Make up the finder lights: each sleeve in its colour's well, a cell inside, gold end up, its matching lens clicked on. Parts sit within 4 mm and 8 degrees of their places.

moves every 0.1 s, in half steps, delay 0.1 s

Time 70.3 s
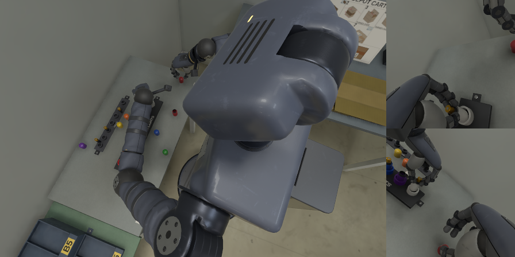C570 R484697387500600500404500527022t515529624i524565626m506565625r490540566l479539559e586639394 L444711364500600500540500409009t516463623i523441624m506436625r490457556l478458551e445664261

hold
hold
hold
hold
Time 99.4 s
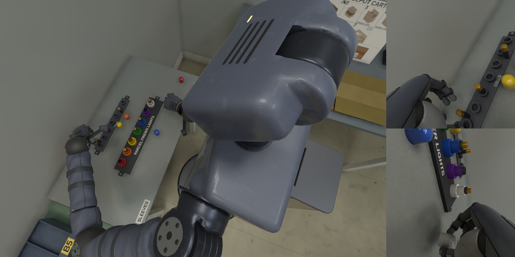C570 R475721364513573567402500519011t516528624i515564625m507545563r490543556l478542551e566680360 L386710314500600500563500422035t515479624i524428625m507428626r490460566l479461560e428653219

hold
hold
hold
R500506500504500501500
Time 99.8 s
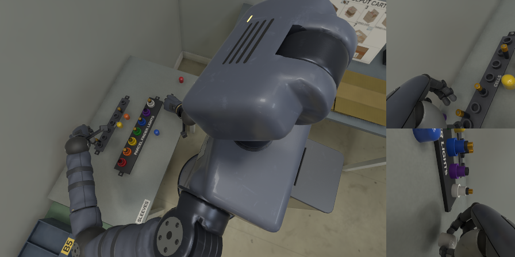C570 R475721364514570570402500519011t516528624i515564625m507545563r490543556l478542551e565680360 L386710314500600500563500422035t515479624i524428625m507428626r490460566l479461560e428653219

R500512498508498501500
R502516498506498501500
R500516500
R500512500
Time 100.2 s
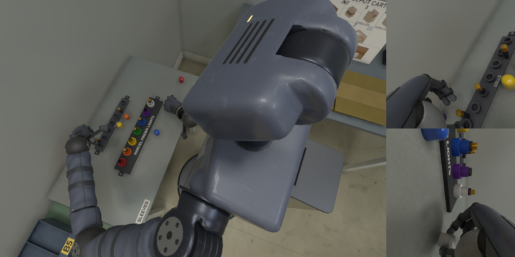C570 R475723364512568573402499518011t516528624i515564625m507545563r490543556l478542551e565680359 L386710314500600500563500422035t515479624i524428625m507428626r490460566l479461560e428653219

R500508500
hold
Rt500511497
hold
